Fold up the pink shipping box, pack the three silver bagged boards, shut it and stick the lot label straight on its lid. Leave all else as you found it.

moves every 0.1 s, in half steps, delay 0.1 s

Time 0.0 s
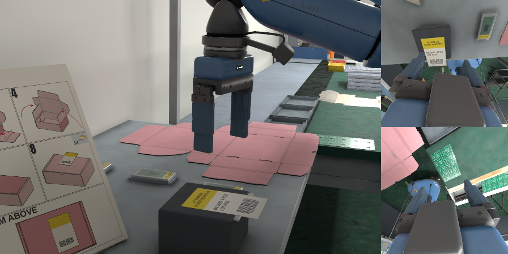C515 R615538600500600500557500582094e652499532 L513553419500600500557500582094e590511404

hold
B502498501
B507493505
B513485510
B520478515
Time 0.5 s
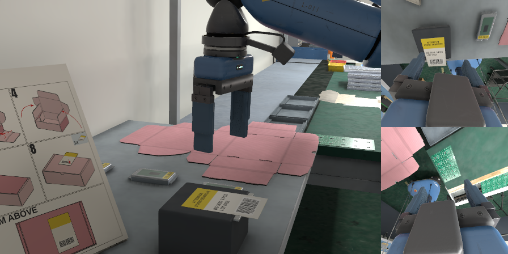C515 R612537602500600500556500583094e650499536 L512553420500600500556500583094e589511407

B525473519
B529469522
B531467523
B532467523
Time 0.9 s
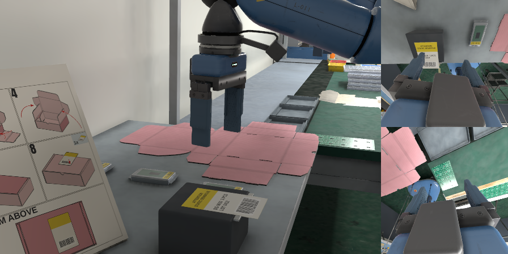C515 R598538618500600500550500586094e640499553 L511553430500600500550500586094e588511420

B531468523
B528470522
B524474519
B519479515
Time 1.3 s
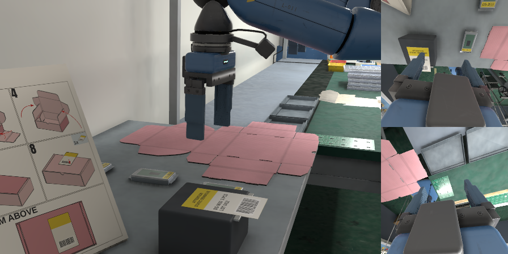C515 R582538632500600500544500590094e629499570 L508553438500600500544500590094e586511434

B513486510
B507493505
hold
hold
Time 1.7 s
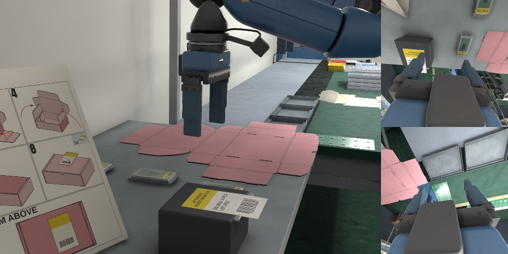C515 R578538636500600500543500590094e625499575 L507553441500600500543500591094e585511438

hold
hold
hold
hold
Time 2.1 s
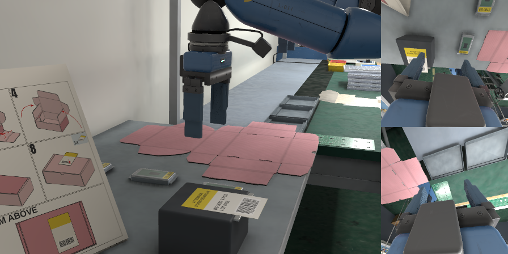C515 R578537635500600500543500590094e625499574 L507553439500600500543500591094e585511437

B500500500 E492501
E469503
R501496496 E440506
E421508
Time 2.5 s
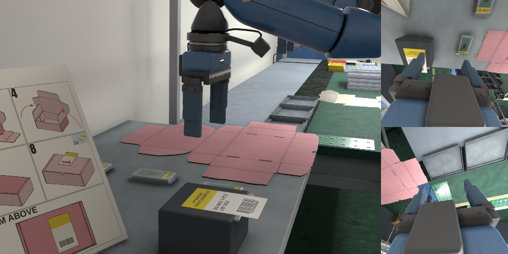C515 R578538635500600500543500590094e625499574 L507553440500600500543500591094e585511437

E422508
E445505
hold
hold
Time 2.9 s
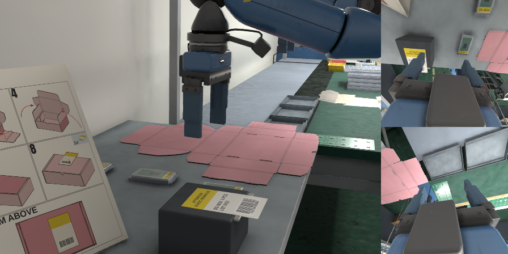C515 R578538635500600500543500590094e625499574 L507553440500600500543500591094e585511437

hold
hold
hold
hold
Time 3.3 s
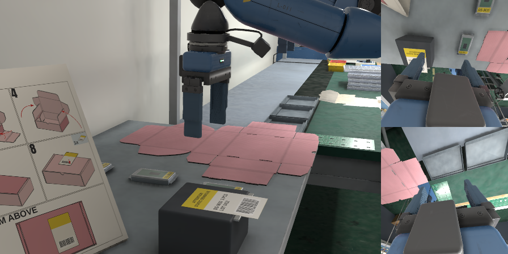C515 R578537635500600500543500590094e625499574 L507553440500600500543500591094e585511437

R472512475498498501493 L498500545502498499493
R444522449497496502485 L497500589503496498485
R432526440497496502500 L497500605503496498500
R432526440497496502480 L494502604503496498478
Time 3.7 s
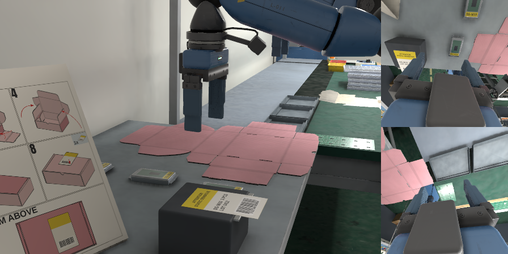C515 R568541626499600498540502591079e622500571 L507554455501600502540498591094e583510441

R434524441497494502500 L494502604504494500500
R434524441497494502493 L496500603504494500483
R436524440497496502500 L498500602503496498500
R436524440497496502493 L498500602503496498493
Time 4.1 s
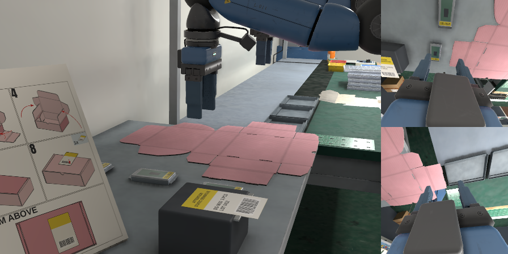C515 R553547613498600496537505593065e616499566 L505554478502600504537496593064e578508449

R434524441497496502500 L496500603506496499500
R434524441497496502492 L495500601506496499493
R434524441497494502500 L496500603504496500500
R439522445497496502500 L497500596504496500500
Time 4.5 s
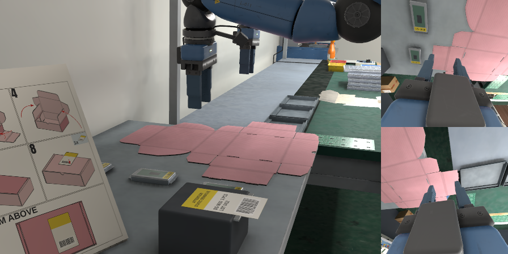C515 R538553599498600493533507594050e608495563 L505554502502600507534493594050e573503458

R464512465497498502500 L498500558
L498498517502498499500
R502498499 L502498499
hold
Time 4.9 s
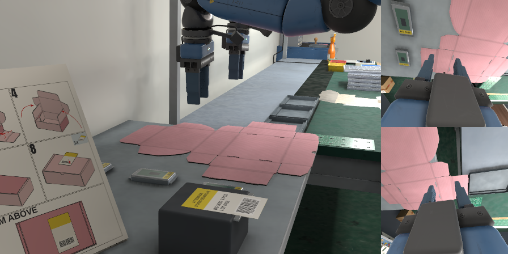C515 R533555595497600491532509594050e605493562 L504554509503600508532491594050e570501462

hold
hold
R500504500 L498504501
R500516500e500516500 L498516501e500516500
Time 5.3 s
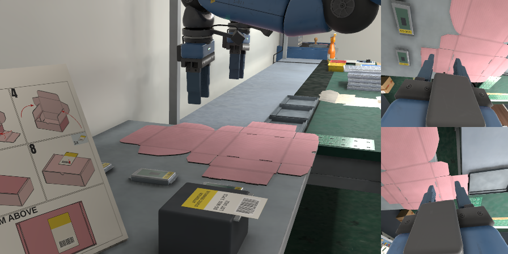C515 R534555595497600491532509594050e606494562 L504555509503600508532491594050e570501462

R500530500e500534500 L500530500e500534500
R500542500e500542500 L502542499e502544499
R500550500e500542500 L500550500e502542499
R500548500e500540500 L500548500e500542500
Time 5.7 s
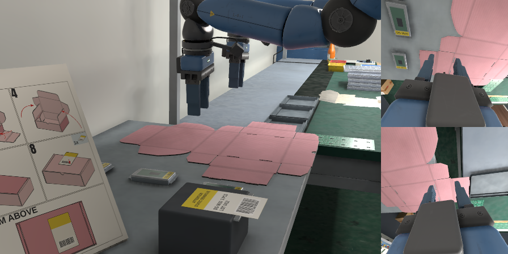C515 R534564595497600491532509594050e605502562 L504564509503600508532491594050e570509462

R500542500e500540500 L500542500e500542500
R500540500e500540500 L500540500e500542500
R502540499e500542500 L502540499e500542500
R502536499e500542500 L502536499e502542499
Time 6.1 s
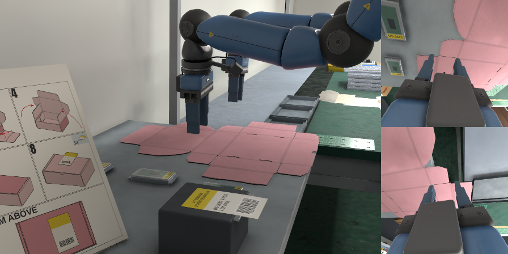C515 R534574595497600491532509594050e605511562 L504574509503600508532491594050e570519462

R500526500e500542500 L500528500e500540500
R500512500
hold
hold
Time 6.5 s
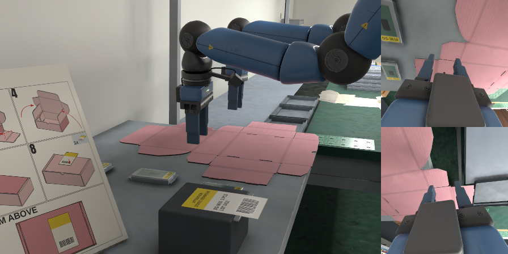C515 R533577595497600491532509594050e606516562 L504577509503600508532491594050e570524462

hold
hold
R496542489492500502500 L506546510
R493578479484500504500 L509584520
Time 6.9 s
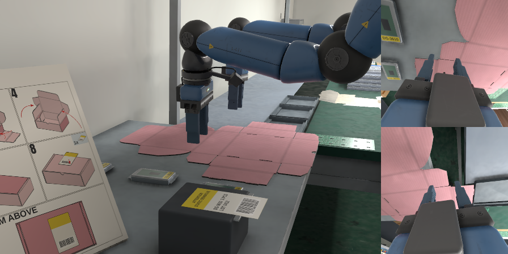C515 R533581594496599489532512594050e605516562 L505581510503600508532491594050e570524462

R497564486489500504500 L506566515
R497532495 L501530506
R500518496 L501514502
R502514495 L503512501
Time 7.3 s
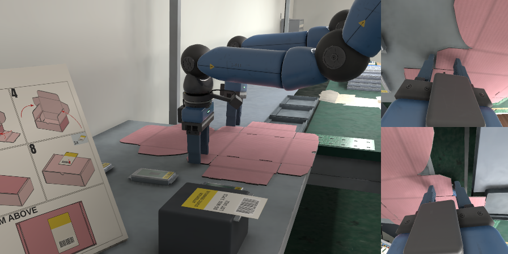C515 R532591592495599484532517593050e604514564 L505591512503600508532491594050e570523464

R499508494 L505506504
R497502490 L505504509
R495500491 L506504510
R498500492 L504504511
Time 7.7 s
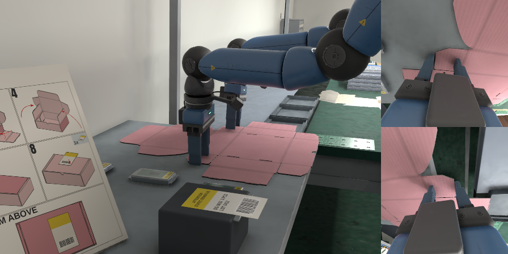C515 R532592590495599484532517593050e603514563 L506592513503600508532492594051e570523464

R500498496 L505502509
R498496497 L505498509
R497488495 L502490508
R498480492 L502480508
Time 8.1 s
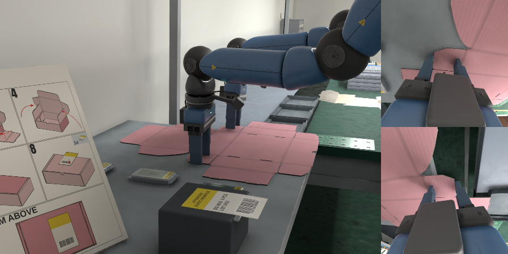C515 R532591590495599485532516593051e604515562 L506591514503600507532493594051e570523465

R498474488 L503472510
R496470484 L507468512
R496468481 L507468517
R494470478 L507470521
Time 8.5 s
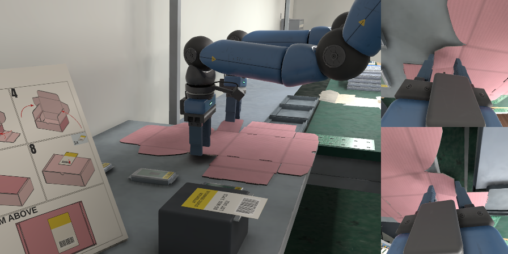C515 R531584589495599485532516593051e605516561 L506584515502600507532492595051e570523465

R493476476 L509472525
R494480481 L507476521504502500500
R501488506 L499486498511502496500
R511496531495500503500 L489496469519500494500
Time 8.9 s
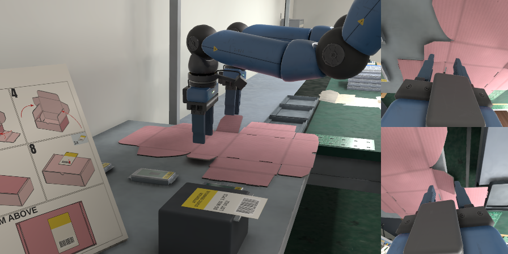C515 R531580587495599484532516593050e605517560 L507579518504599511533489594050e570523465

R513516536487500505500 L489518460525500491500
R511534528479500507500 L491536468525500491500
R506540515474500508500 L494540485526500492500
R498534501477500508500 L500536500524500493500
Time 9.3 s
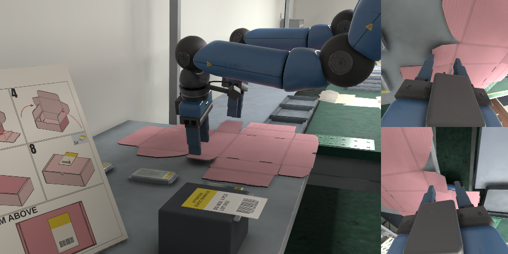C515 R533586592490595470531531590050e604513568 L505586511510595529531469590050e570525458

R495520487487500505500 L505520513513500495500
R493504479 L508504523505500497500
R494488478 L508490523
R495478480 L509480520
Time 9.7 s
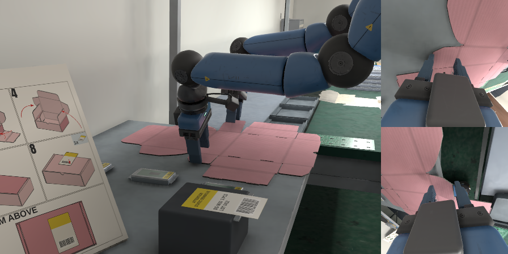C515 R532587589488593465530537588050e604512568 L506588515512593535530462588050e570525458

R493470476 L509470520
R492464474 L508464523
R489464469 L511464531
R487468461 L512466537
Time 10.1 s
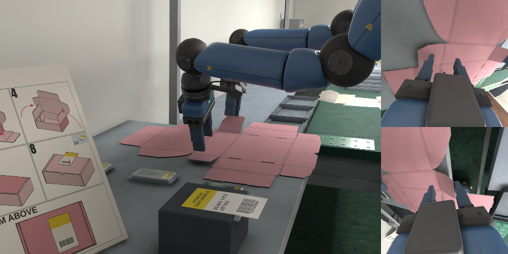C515 R530580583488593465530537588050e605515564 L508580521512593535530462588050e571525460

R485474458 L516472541
R486482455 L516482544
R485494453 L517494546
R484504456 L514504545
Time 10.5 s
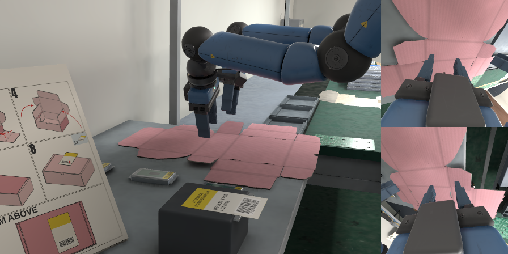C515 R526576573488593465530537588050e605517559 L512576530512593535530463588050e571523464

R485514460502500499500 L514514541498500501500
R487524461503500498500 L513522536497500502500
R489530469504500500500 L511528531497500502500
R493532476504500500500 L509532525497500502500
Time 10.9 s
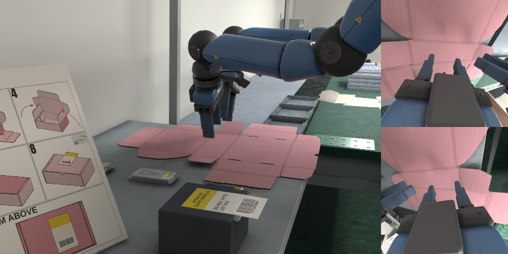C515 R523581565489594467530535589050e604517555 L515581539512594533531465588050e570521469

R496528484 L506530515
R498522492 L502522508
R498512497 L502512503
hold
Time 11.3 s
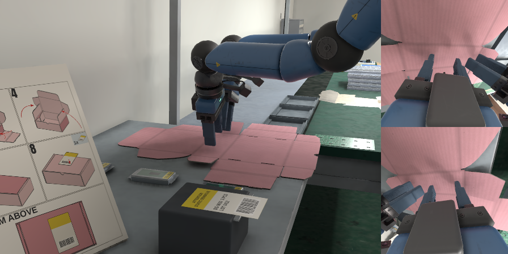C515 R523586563489594468530534589050e603517554 L515586541511594532531466589050e570520471

hold
hold
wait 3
R506470510502500499500 L496472489498500501500
R510446526505500497500 L490446474494500501500
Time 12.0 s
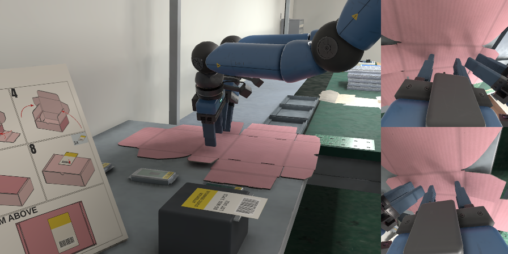C515 R523586563489594468530534589050e604517554 L515586541511594532531466589050e570520471

R518458552511500496500 L482456448489500504500
R526482575518500495500 L476482424482500505500
R530492586519500494500 L472494415481500506500
R530494589519500494500 L469494412481500506500
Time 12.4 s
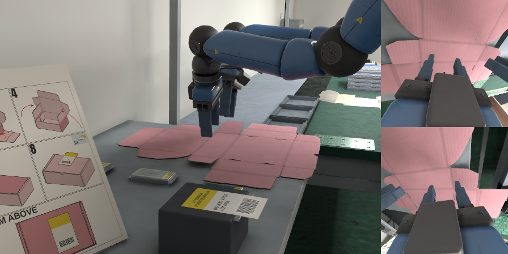C515 R527578576492597478531524592050e605518558 L511578528508597523532476592050e571523466

R530494589519500494500 L468496410481500506500
R528494583518500492500 L473496416481500506500
R519496549511500496500 L485496449487500505500
R506498515
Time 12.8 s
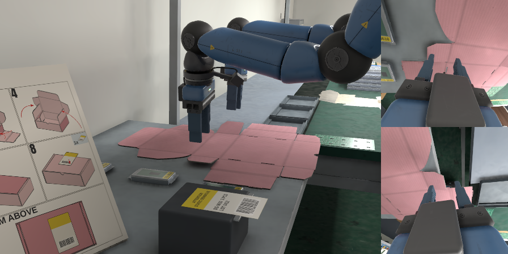C515 R533577595497600491532510594050e606516562 L505577509503600509532490594050e571524462

R501500502502500499500
hold
hold
R494536469492498502500 L505542488500498500500
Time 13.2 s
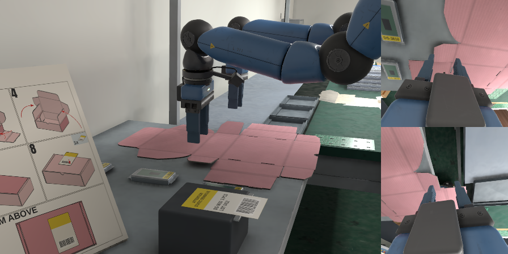C515 R534577595497600492532508594050e605516562 L504577509502600508532492594050e571524462

R489568444487498505500 L510580476
R491562452489498504500 L508568482
R494538473 L503532494500498500500
R499524489497500502500 L502516499
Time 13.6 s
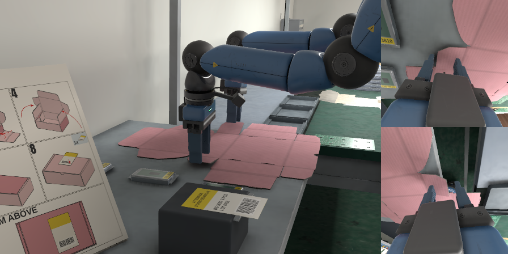C515 R532588586495599485531516594050e605517560 L506589506502600508531491595050e573526460

R501518497 L501514502500500500500
R499512498 L503508505
R499506494 L504504507
R497504490 L503504510
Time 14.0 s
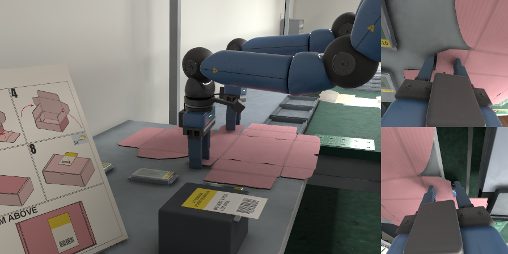C515 R532592585495598483531517594050e604516560 L506591506502600508531492595051e572525460

R497502490 L504504511
R496500493 L505502513
R498498497 L504500511
R499492498 L503494510
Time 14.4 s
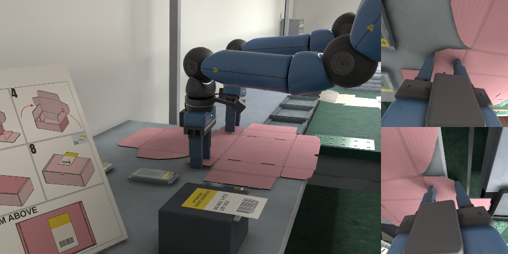C515 R531592584495599484531517594050e604516559 L506592507502600507531493595051e572525461

R500486496 L502486508
R498480492 L502476508
R497476490 L505472509
R498472488 L504470511
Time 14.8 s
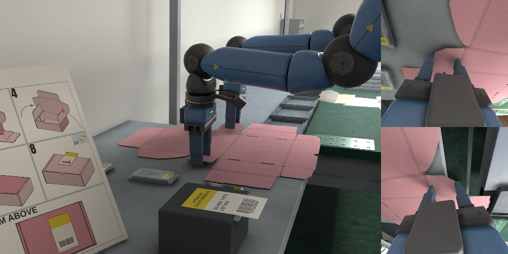C515 R531589583495599484531517594050e605517559 L506588508502600507531492595051e573525461

R497470486 L506470515
R495470482 L505470518
R495472482 L505472518
R499478494 L501478506506500499500
